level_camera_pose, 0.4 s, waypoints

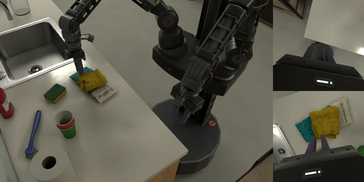R -279 818 871, -1 100 0, 54 0 -84, 19. L 165 770 557, -10 99 2, -64 -8 77, 36. Camera 917, 0 74 67, 100 0 0
R430705468499600500554500416019 L541692389490599502436492577036

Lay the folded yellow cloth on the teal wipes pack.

R431705472504599490546489412019 L516695413485599505422486560041
